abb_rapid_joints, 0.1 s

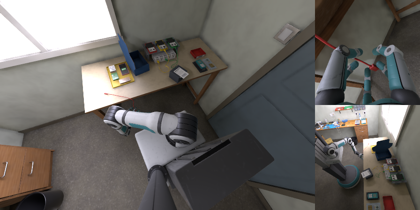R joints -50 95 81 -89 76 9, 512 163 616, 75 -62 -24, -4 32 -95, 50, tips 0 -33 146, 32 -11 146, 20 27 147, -19 27 146, -32 -10 147. Torso joints 684. Base. Camera -1 161 1610, 42 -21 -89, -44 -90 0
MoveAbsJ [-50.2,95.4,80.9,-89.2,76.0,8.9], vmax, fine, tool0;
g_MoveTo 49.9;
Set_thumb [0.0,-32.5,146.4];
Set_index [31.9,-10.7,146.2];
Set_middle [19.6,26.9,146.7];
Set_ring [-19.4,26.8,146.4];
Set_little [-31.6,-10.4,146.8];
Set_torso [683.8];
Set_base [0.0,0.0,0.0];

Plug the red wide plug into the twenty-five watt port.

MoveAbsJ [-50.3,95.4,81.0,-89.5,76.0,6.7], vmax, fine, tool0;
g_MoveTo 42.7;
Set_thumb [0.0,-27.5,146.4];
Set_index [27.9,-8.7,146.2];
Set_middle [16.6,22.9,146.7];
Set_ring [-16.4,22.8,146.4];
Set_little [-26.6,-8.4,146.8];
Set_base [-0.1,-0.2,0.0];
